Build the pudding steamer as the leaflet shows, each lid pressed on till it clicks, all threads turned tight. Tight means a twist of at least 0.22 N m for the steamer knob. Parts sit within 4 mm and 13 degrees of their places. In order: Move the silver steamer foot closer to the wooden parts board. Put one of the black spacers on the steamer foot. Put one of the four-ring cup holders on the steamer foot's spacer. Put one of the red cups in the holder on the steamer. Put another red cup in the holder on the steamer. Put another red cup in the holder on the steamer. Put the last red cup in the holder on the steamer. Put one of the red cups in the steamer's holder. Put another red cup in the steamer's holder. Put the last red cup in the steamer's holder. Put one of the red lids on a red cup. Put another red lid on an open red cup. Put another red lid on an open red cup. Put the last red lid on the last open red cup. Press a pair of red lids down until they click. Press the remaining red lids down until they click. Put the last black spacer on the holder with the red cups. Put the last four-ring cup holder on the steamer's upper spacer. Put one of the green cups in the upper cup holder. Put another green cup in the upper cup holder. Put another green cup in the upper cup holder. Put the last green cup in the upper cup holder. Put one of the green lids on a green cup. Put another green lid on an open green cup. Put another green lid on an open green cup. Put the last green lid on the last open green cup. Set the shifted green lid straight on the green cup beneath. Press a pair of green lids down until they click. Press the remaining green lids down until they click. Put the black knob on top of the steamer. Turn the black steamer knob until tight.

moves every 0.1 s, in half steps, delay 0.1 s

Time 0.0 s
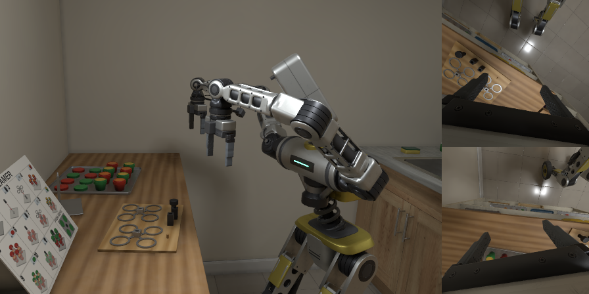C514 R476589688500600500548500412110e546544672 L503579532500600500549500413110e561537491

hold
B500500502
B500500506
B500500513
B500500520
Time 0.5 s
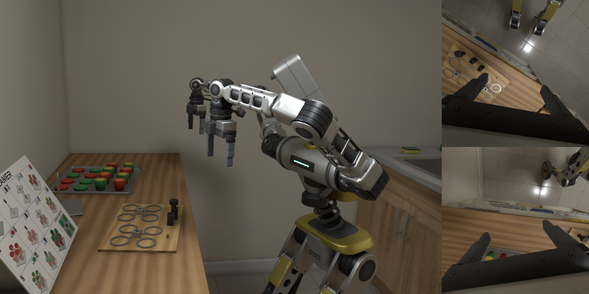C514 R475589687500600500549500413110e546544672 L504579531500600500550500413110e561537491

R499500499 B500500527
B500500534
L501500499 B500500540
B500500546
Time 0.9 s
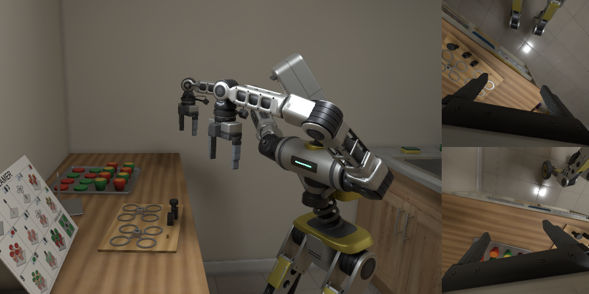C514 R465589675500600500557500418110e538544668 L507579523500600500557500418110e567537488

R500500497 B500500551
B500500556
B500500561
B500500566
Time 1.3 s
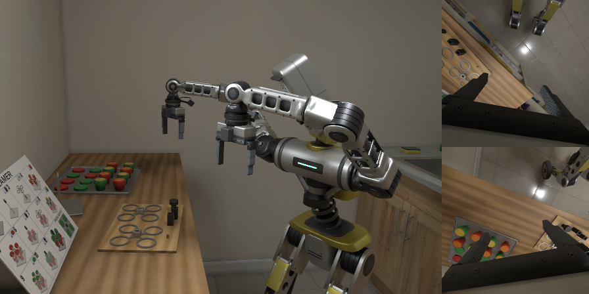C514 R450590653500600500569500427110e524544658 L516579510500600500569500428110e580537484

B500500571
R499500499 L501500499 B500500575
B500500578
B500500580
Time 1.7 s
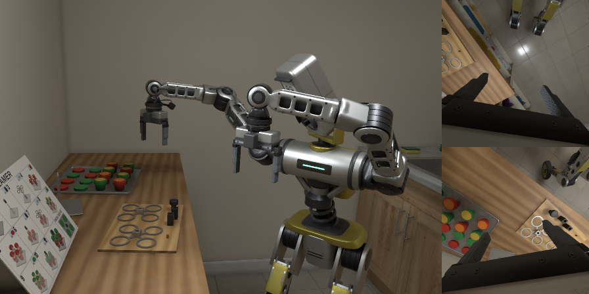C514 R435590620500600500583500444110e507544641 L530579494500600500583500444110e598537483

B500500582
L500500500 B500500584
B500500586
B500500587
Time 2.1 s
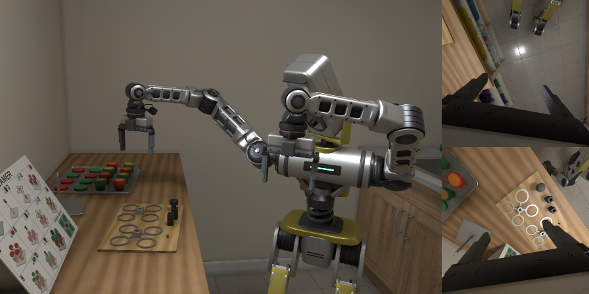C514 R428590579500600500594500466110e492544617 L551579480500600500594500466110e619537485

B500500587
B500500586
B500500585
B500500584
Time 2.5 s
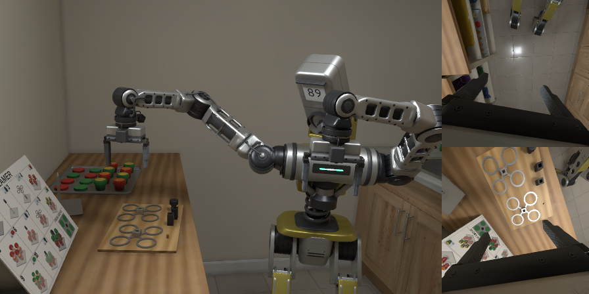C514 R431590535500600500600500491110e483544588 L575579471500600500600500491110e639537494

B500500582
B500500579
B500500576
B500500573
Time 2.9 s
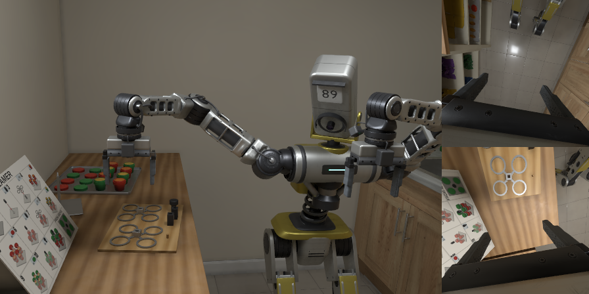C514 R444590497500600500599500515110e482544560 L599579468500600500599500515110e656537506

B500500569
B500500565
B500500560
R499500501 B500500555
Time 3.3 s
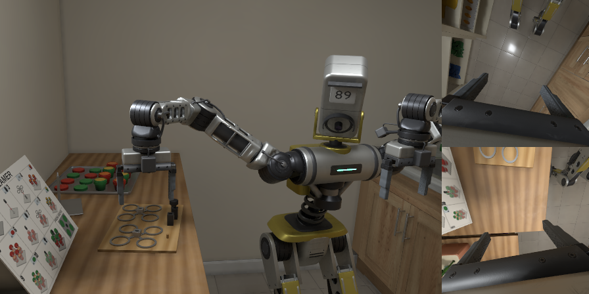C514 R462589467500600500594500534110e487544537 L619579471500600500594500535110e668537520

L499500499 B500500549
B500500543
B500500537
R499500501 B500500531
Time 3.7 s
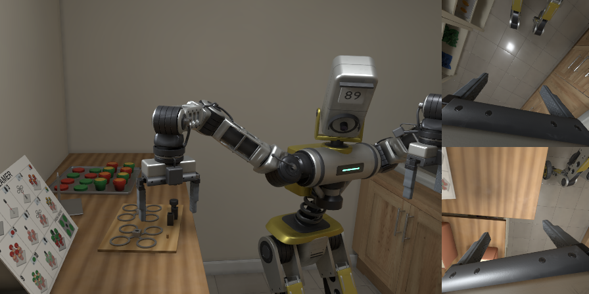C514 R477589449500600500588500547110e493544520 L633579475500600500588500548110e674537531

B500500525
B500500518
R499500501 L497500500 B500500511
hold
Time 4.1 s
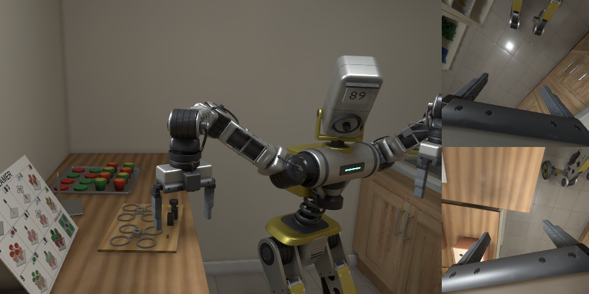C514 R485589442500600500585500553110e497544513 L639579477500600500585500553110e677537537

B494500501
B485500500
B473500500
B462500499
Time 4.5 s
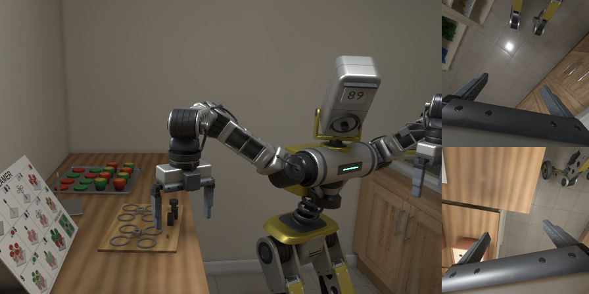C514 R484590444500600500584500554110e496544514 L637579481500600500584500554110e676537540

B453500499
B445500500
B439500500
B435500500
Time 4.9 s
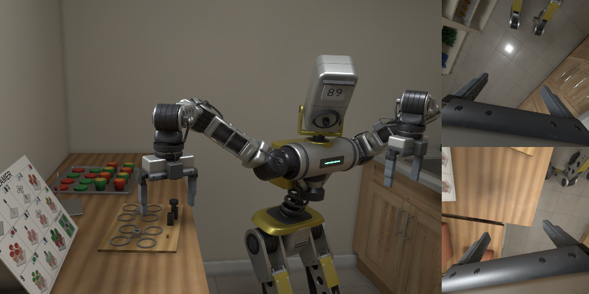C514 R472590462500600500585500553110e485544530 L626579498500600500584500554110e666537555

B433500499
B432500499
B433500499
B437500500
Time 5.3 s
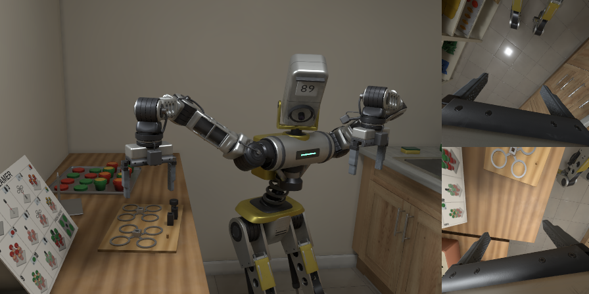C514 R455589490500600500585500553110e466544561 L608579526500600500585500553110e647537585

R500500500 B442500500
B449500500
B457500499
B467500500
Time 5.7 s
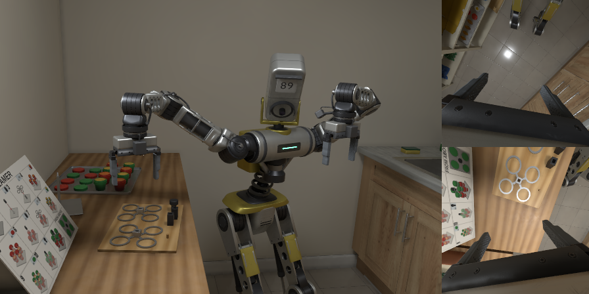C514 R444589508500600500585500553110e457544576 L597579543500600500585500553110e637537601

B477500500
B489500500
B497500498
B501500492
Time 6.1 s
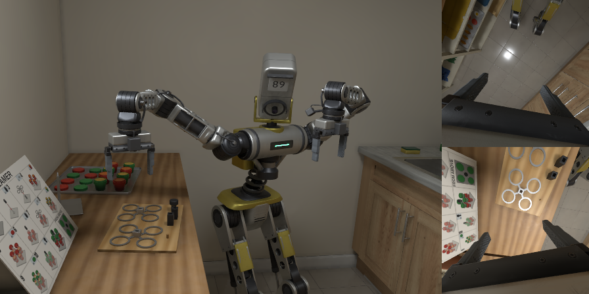C514 R439589515500600499585500553110e451544585 L593579550500600500585500553110e631537610

B501500484
B500500476
R499500501 B499500468
R499500501 L499500499 B499500460
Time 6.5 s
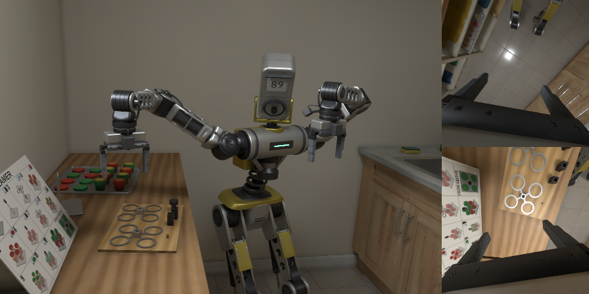C514 R433589520500600500587500549110e449544589 L588579547500600500587500549110e630537606

B500500453
R497500500 B500500447
B500500441
R499500501 L499500501 B500500435
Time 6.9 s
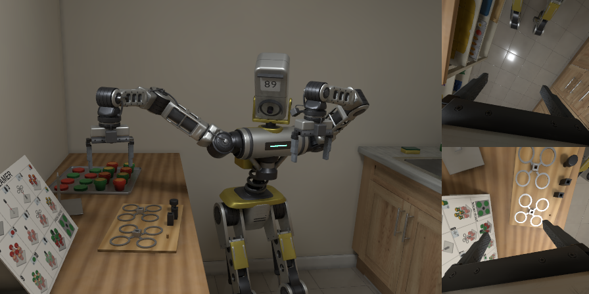C514 R416589539500600500594500535110e443544604 L574579543500600500593500536110e624537596

B500500430
B500500426
B500500423
R499500501 B500500419
